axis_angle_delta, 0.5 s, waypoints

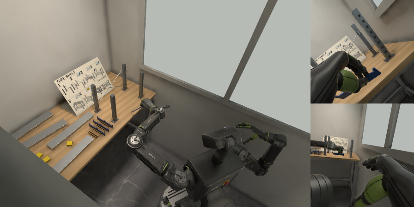R 119 -319 910, 40 65 -64, 81 6 58, 96, tips 15 -12 123, 21 106 124, 4 106 125, -13 107 122, -28 104 102. L 666 147 849, 58 13 -80, -79 -17 -59, 0, tips 15 -41 124, 24 -54 125, 6 -54 125, -10 -43 55, -22 -42 51. Base. Camera -265 599 1863, 62 -37 -69, -44 -89 8

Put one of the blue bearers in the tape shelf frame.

right position: 0.0 0.0 0.0; rotation: -0.26 0.96 0.06 0.1; thumb: 0.0 0.0 0.0; index: 0.0 0.0 0.0
left position: -0.3 -0.2 1.9; rotation: -0.22 0.98 0.01 34.8; thumb: 0.1 -1.7 -0.7; index: -0.2 1.0 -0.4; middle: 0.0 0.8 -0.4; ring: 0.0 0.0 0.0; little: 0.0 0.0 0.0
base: 0.0 0.0 0.0
